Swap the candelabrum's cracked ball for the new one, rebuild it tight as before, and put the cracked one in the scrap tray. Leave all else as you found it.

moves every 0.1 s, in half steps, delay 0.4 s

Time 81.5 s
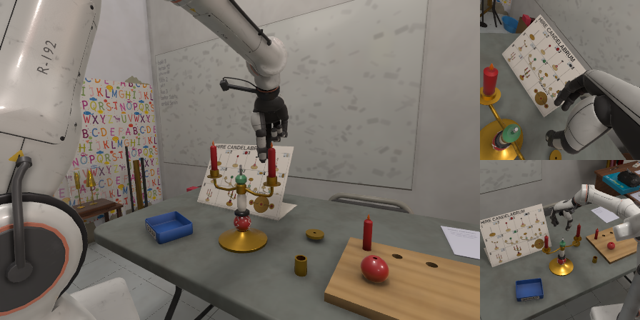C510 R511526439501600500516500599058t521527677i534606678m509606678r486557594l470555584e457444323

R488514485
hold
R501498498
hold
R501500498t500503500i500498500m500497500
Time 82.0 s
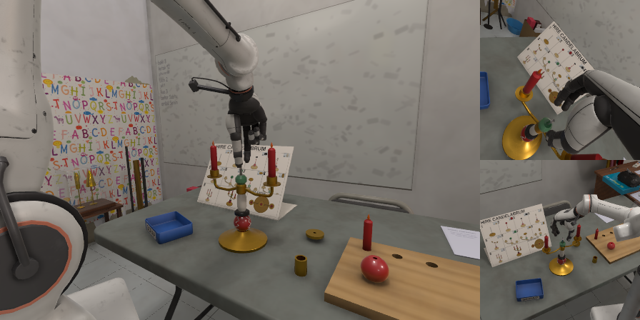C510 R501530431500600500516500599058t521527677i534606678m509606678r486557594l470555584e449441312

R501508498t500505500i500496500m500495500
R501520498t500505500m500495500
R501532498t500504500i500496500m500495500
R502540496t500504500i500496500m500495500
R502542496t500504500i500496500m500495500
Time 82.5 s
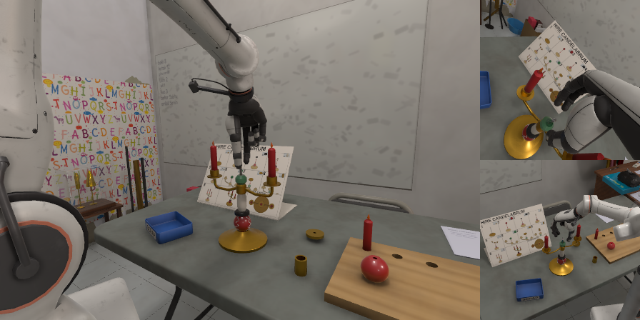C510 R501531431500600500516500599051t521530677i534603678m509602678r486557594l470555584e449441312

R501536498t500504500i500496500m500495500
R501528498t500504500i500496500m500495500
R499518497t500504500i500496500m500495500
Rt500504500i500496500m500495500
R499500497t500504500i500496500m500495500
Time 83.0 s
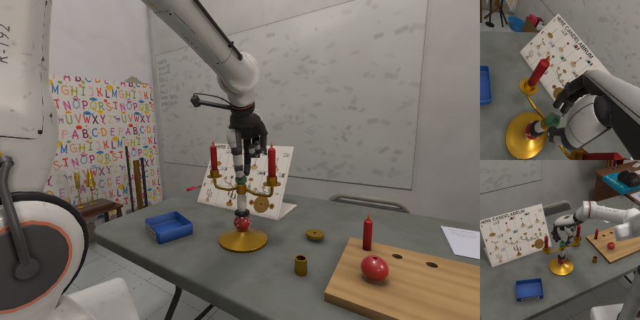C510 R501542431500600499516501599038t521536677i534597678m509595678r486557594l470555584e451442315

Rt500505500i500496500m500495500
Rt500499500i500496501m501500500
Ri500496500m500501499
Rt500507498i499499499m500497498
Rt501516496i499497498m499492497r500501496l500501497
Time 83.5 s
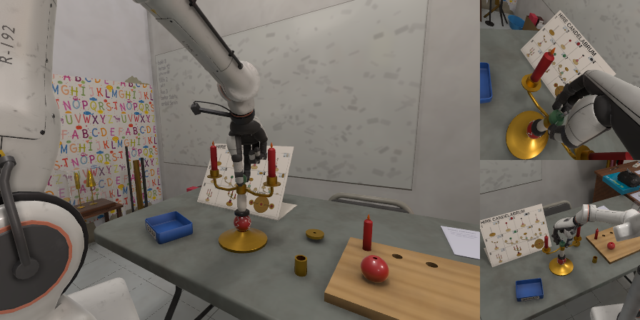C510 R501544431500600500516500599029t522540677i534591678m509589678r486557594l470555584e451442316

Rt501516496m500493498r500500496l501501496
Rt501516496i499494498m500492498r500500496
Rt501517496i499493498r500500496l501501496
R501494498r500500496
R501476498r500501496l500501497
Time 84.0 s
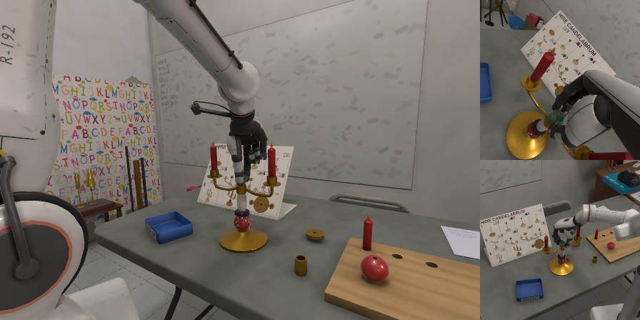C510 R501544431500600500516500599026t521541676i534590678m509587677r486557591l470556582e451442316

R501452498r500501496l500501497
R501432498t502519495i499493498m499491496r500501496l500501497
R500422496t502521494i499492498m499490496r499501496l500501497
R495434488t502523493i498491497m499489495r499501497l500501497
R488454476i498490497m500489496r499502498
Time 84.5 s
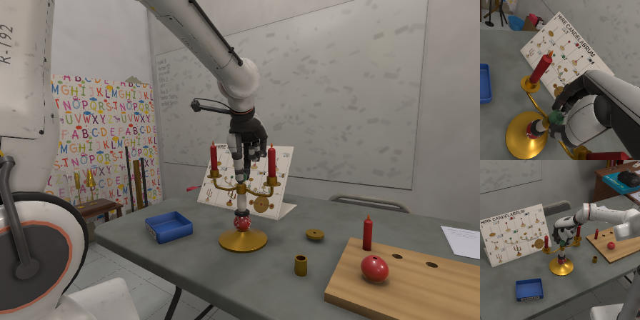C510 R501537431500600500516500599026t521541676i534590677m509587678r486558584l470558576e450442314

R478468452r500502498
R466472426t501518495i499491497m500491496
R462478408t501516496i499492498m500492497r500502499
R464482400t501518495i498491498m500491496
R477488402t501520495i498490498m500490496
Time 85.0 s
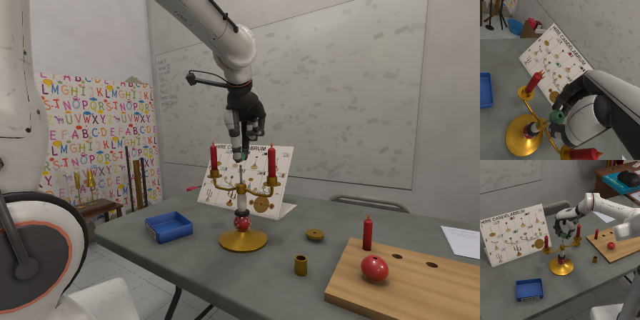C510 R498523424500600500516500599025t522543676i534590678m508587678r486560580l469559573e445441306

R494494409496498503500t502522494i498490497m500489496
R524504429
R553516455
R575534483
R585548497497498501500
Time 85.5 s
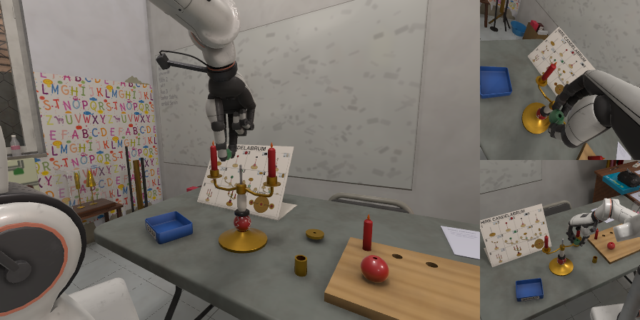C510 R492520399501600502515498599025t522542676i534590678m509587678r486561580l469559572e430444285

R586564500
R573572498
R558584492501498498500
R544592485501498498500
R530598482
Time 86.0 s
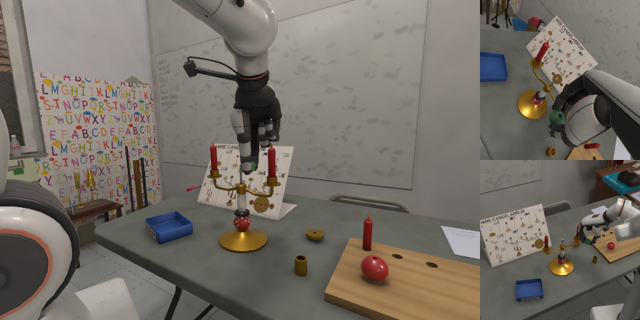C510 R510531395499600500514500599025t522542676i534590678m509587678r486561580l469559572e436441297

R521600482
R510602485
R505604487501498498500
R501596494
R499588497
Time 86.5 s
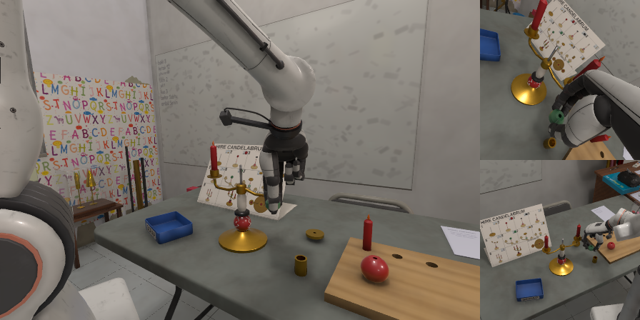C510 R522556392499600500513500599025t522542676i534590678m509587678r486561580l469559572e450441308

R496578498
R497570496
R499550497
R498530499
R498512499t501521494m499488495
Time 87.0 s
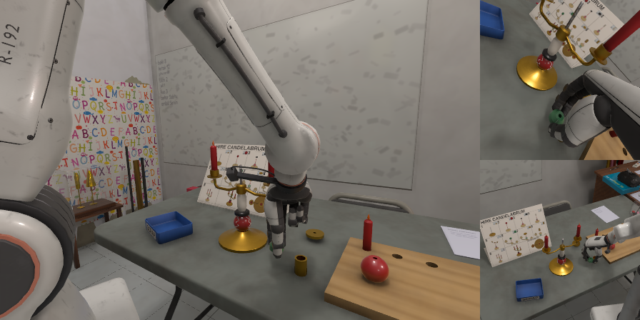C510 R523582391499600499512501599025t522542676i534590678m509587678r486561580l469559572e465444317

Rt500518495i498491497m500490495
Rt500514496i499493498m500492496
R498498499501500498500
hold
hold
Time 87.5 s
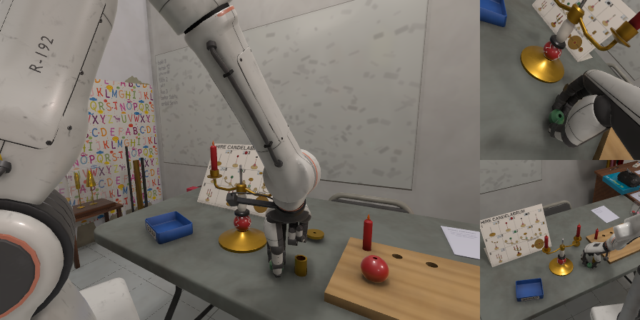C510 R523590390499600500512500599025t522542676i534590678m508587678r486561580l469559572e470446321

hold
hold
hold
R498498499
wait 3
R500500500500498500500t500508498i499497499m500496498
R500500500500496500500t501500500i500499500m500499500
R498498499t500499500i500501500m500501500
R499498497500502500500t500499500i500502500m500502500
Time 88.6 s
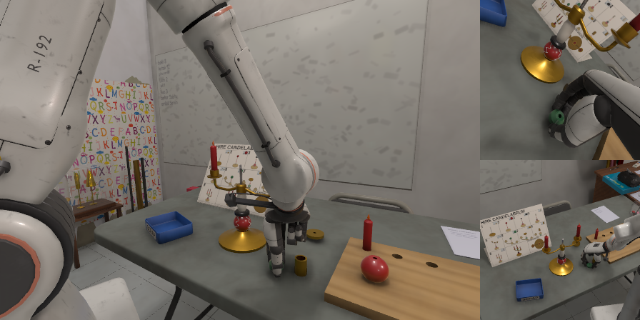C510 R523590391500600500512500599025t522542676i534590678m509587677r486561580l469559572e470446320

R498496499t500499500i500502500m500502500
R498492499500502500500t500498500i500503500m500503500
R499476497t500492500i500508500m500511500r500497504l501498503
R499454497t500490500i500510500m500513500r500498504l501496505
R501428498t500493500i499508500r500497509l501498507
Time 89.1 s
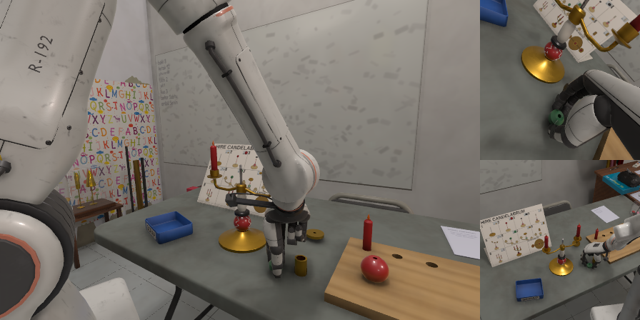C510 R523590391500600500512500599030t522539677i534592678m509589678r486561580l469559572e470446321

R500410500l500499504
R501406498r500500505l500500503
R501406498r500500503l500500502
R501404498r500500503l501500502
R500406500499502502500r500500503l501500502
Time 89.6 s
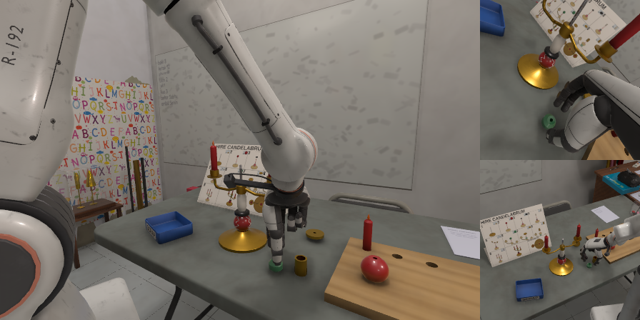C510 R523575391501600500512499599051t522530677i534603678m509603678r486558588l469556579e460443314

R498398504497506501500r500500503l501500502
R494394508498510499500r500499502l500500503
R484394514499514497500
R472394519497518496500
R450410517497518496500
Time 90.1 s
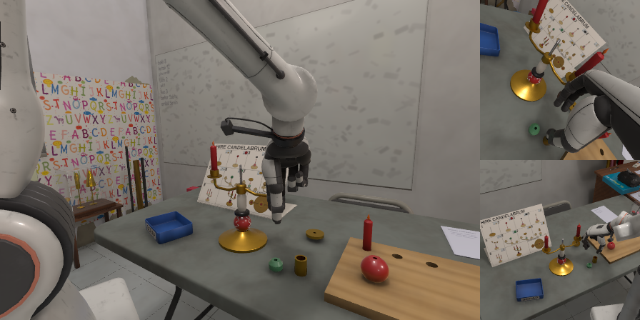C510 R522549391501600500515500599052t522530677i533603678m509603678r486558593l470556582e446441305

R430426513497520496500
R414446505497522496500
R403464499497522496500
R410484507499518497500
R425500526499516497500
